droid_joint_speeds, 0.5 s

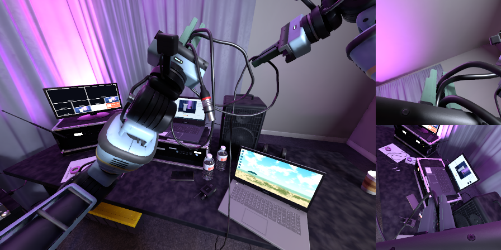R joints 119 15 -45 53 -94 81 -51, 634 -71 693, 49 69 -53, 83 -19 52, 6. L joints 80 19 -36 122 -21 -47 12, 488 93 759, 66 -25 71, 22 -84 -50, 8. Torso joints 491. Head 14 26. Camera 138 23 696, 87 22 -44, 25 -97 0

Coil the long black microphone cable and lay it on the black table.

[0.42, -0.46, -0.05, -0.62, -0.05, -0.16, -1.02, 1.00, 0.04, -0.06, -0.07, -0.01, -0.17, -0.21, -0.07, 1.00, 0.000, 0.00, 0.00]
